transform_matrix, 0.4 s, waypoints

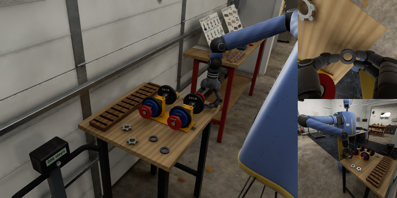R 590 -352 34, -3 18 -98, -79 -61 -8, 36, tips 0 -31 159, 15 28 160, -15 28 160. Base. Camera -73 807 831, 61 -62 -50, -71 -70 1
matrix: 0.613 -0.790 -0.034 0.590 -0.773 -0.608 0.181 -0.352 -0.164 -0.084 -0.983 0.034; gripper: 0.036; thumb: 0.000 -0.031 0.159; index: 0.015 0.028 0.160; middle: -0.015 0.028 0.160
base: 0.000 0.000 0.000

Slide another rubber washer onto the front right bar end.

matrix: 0.735 -0.668 -0.113 0.599 -0.480 -0.632 0.609 -0.344 -0.478 -0.393 -0.785 0.065; gripper: 0.021; thumb: 0.000 -0.025 0.156; index: 0.015 0.023 0.158; middle: -0.015 0.023 0.158
base: 0.000 0.000 0.001
